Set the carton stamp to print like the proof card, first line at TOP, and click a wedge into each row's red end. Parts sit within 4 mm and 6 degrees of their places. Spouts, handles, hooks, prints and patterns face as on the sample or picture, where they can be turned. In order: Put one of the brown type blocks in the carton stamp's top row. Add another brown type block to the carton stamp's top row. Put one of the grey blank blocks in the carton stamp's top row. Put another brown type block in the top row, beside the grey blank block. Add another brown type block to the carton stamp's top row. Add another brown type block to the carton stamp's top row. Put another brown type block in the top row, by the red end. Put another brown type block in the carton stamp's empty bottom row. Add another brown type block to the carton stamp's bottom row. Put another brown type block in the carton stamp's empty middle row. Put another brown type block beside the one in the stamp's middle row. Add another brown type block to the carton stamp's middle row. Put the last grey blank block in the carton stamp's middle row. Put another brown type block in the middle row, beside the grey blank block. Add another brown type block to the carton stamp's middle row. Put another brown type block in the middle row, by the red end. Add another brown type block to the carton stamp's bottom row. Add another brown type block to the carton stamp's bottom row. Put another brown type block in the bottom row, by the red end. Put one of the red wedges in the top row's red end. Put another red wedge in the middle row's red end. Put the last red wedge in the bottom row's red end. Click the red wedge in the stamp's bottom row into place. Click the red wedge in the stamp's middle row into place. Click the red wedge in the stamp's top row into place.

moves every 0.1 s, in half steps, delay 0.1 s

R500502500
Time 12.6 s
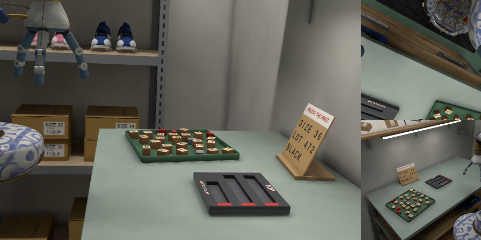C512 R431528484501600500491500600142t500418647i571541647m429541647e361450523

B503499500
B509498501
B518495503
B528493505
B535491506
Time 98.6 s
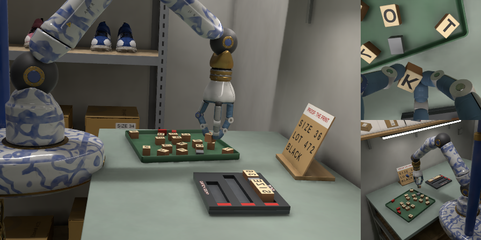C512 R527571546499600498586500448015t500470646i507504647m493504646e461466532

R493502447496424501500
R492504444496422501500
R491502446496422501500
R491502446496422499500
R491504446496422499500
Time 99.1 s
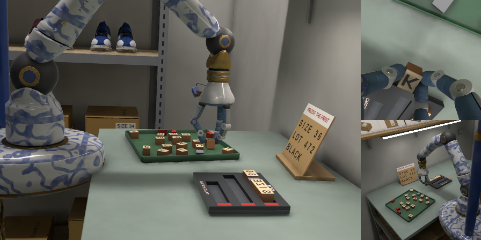C512 R525571531501600493598500518015t500470646i507504647m493504646e458464524

R489504446496422499500
R491504446497422497500
R491502446497424495500
R492502444497422495500
R492504444497422495500
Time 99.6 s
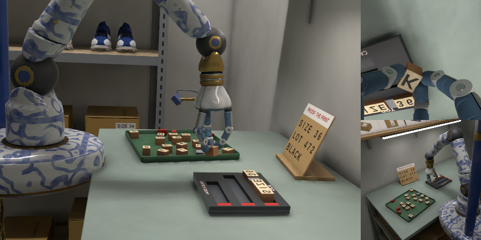C512 R523571517509599494561499579015t500470646i507504647m493504646e453461514

R492506444499426496500
R492506444499432496500
R491510446499446496500
R492514450501460498500
R494520459500478500500
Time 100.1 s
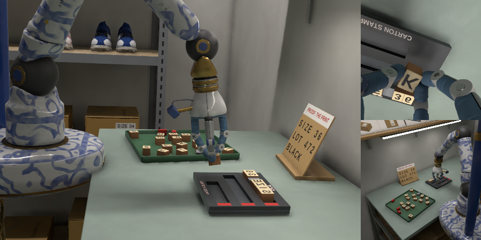C512 R521573500516599501497499600015t500470646i507504647m493504646e448460501

R495524470500490500500
R498516485
R500506494
hold
hold
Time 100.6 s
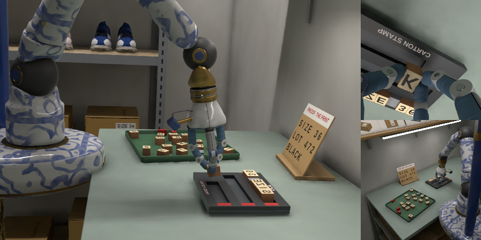C512 R520576495516599502490499599015t500470646i507504647m493504646e449462497

R501518502501498504500
R503534503502496507500
R504532501503498505500
R500518500501500502500
R496508501
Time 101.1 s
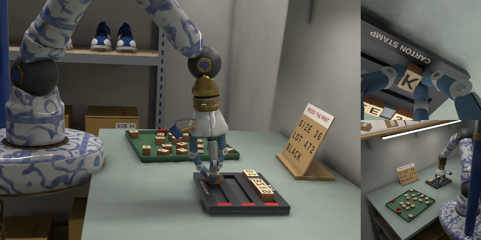C512 R521581495512599504488497599015t500470646i507504647m493504646e453465495

R496506499
R498506499499500504500
R502508501499500510500
R505508503497500518500
R507506504496500522500
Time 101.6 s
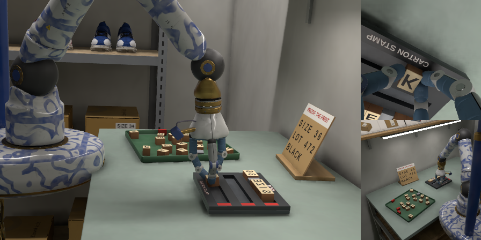C512 R520583495504600503488497599015t500470646i507504647m493504646e457467495

R505506505498500516500
R503506503500500508500
hold
R500502500
hold
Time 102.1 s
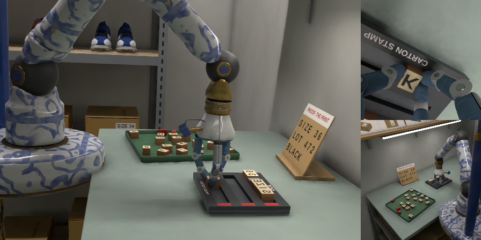C512 R521584496496600502488497599015t500470646i507504647m493504646e461470496

hold
Rt500484500i500500499m500499501
Rt500474498i500500498
Rt500470497i500500497
Rt500489499i500501499m501500500
Rt500506501i500500501
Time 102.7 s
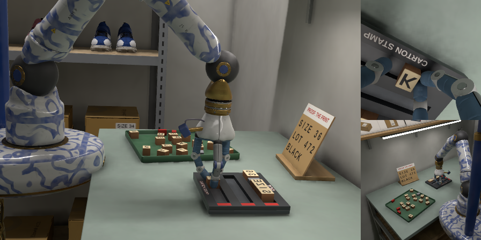C512 R521584496497600502488497599032t500444644i507504645m492504647e461470496

Rt500513502
Rt500510501
Rt500505501i499500500
hold
hold
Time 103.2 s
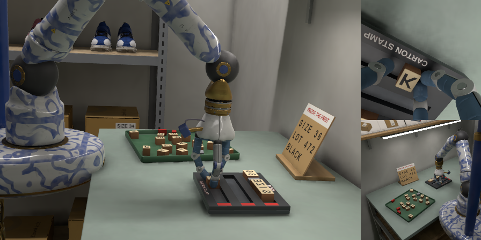C512 R521584496497600502488497599024t500456647i508504647m493504647e461470496

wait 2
R499502502
R499498504
R499482504
R500466508
R495460544
R490462586500498500500
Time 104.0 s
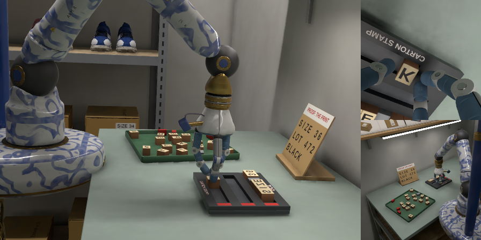C512 R521579497497600502488497599024t500456647i508504647m493504647e459468497

R487476612
R485492620498498499500
R484500624
R484502624500498500500
R485504622500498500500
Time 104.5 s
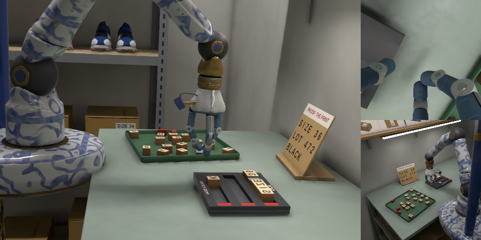C512 R517574526497600501487499599024t500456647i508504647m493504647e456463510

R485506622501498498500
R484504624501498498500
R484504624
R487504623501498498500
R487504623
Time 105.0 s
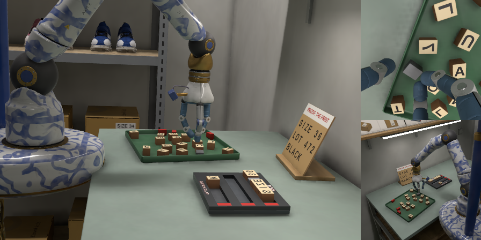C512 R513574560498600500485500599024t500456647i508504647m493504647e459464524

R484504624501498498500
R485506622
R485508612501498498500
R488512600
R491520572
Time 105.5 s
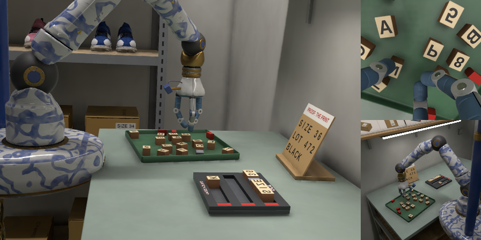C512 R509575593500600499484501599024t500456647i508504647m493504647e464471541

R495524544
R497516520
hold
hold
hold
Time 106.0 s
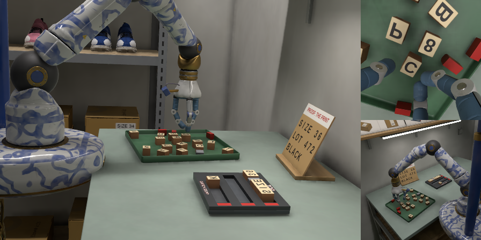C512 R507579604500600500483500599024t500456647i508504647m493504647e466476548

hold
R500516500
R500528500
R500532500
R499528498
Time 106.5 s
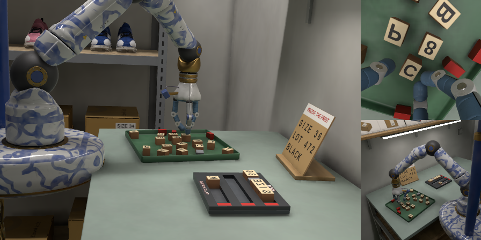C512 R507581604500600500483500599024t500456647i508504647m493504647e467477548

R499518498
R500508500
hold
hold
Rt500511500
Rt500513500
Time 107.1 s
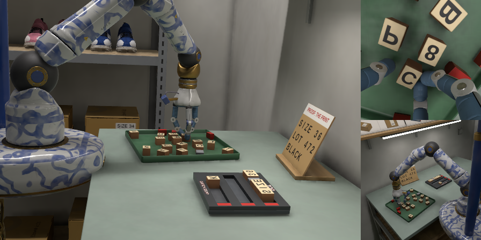C512 R507585604500600500483500599024t500457647i508504647m493504647e468478549

hold
hold
Rt500504500
Rt500505499m501500499
Rt500507498m501500498
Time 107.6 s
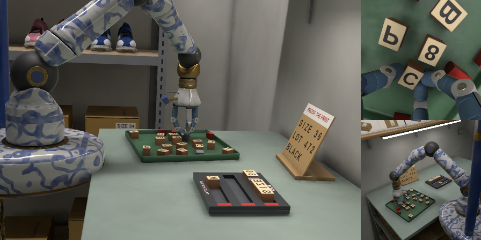C512 R507585604500600500483500599017t500468647i507504647m493504647e468478549

Rt500507498i499499500m501499497
Rt500507497i499497499
Ri498496499m502496497
Rt500504497i498494498m502495498
hold
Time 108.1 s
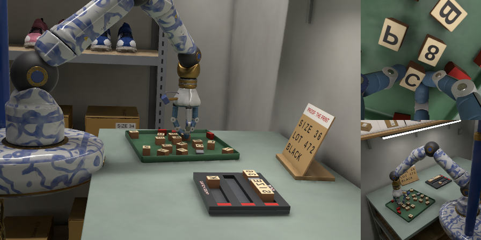C512 R507585604500600500483500599015t500471646i507506647m493506646e468478549

R500498500
R500484500
R501466496
R502450484e489474472
R505442466
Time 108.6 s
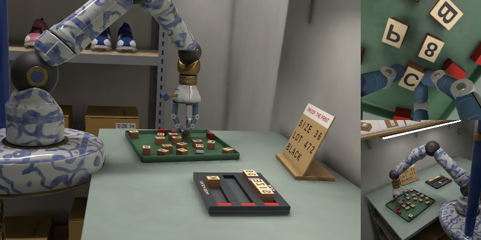C512 R507581604500600500483500599015t500470645i507504647m493504645e467476548

R509454432
R511472402500502500500
R514488384501502498500
R515498380
R514502382501500498500
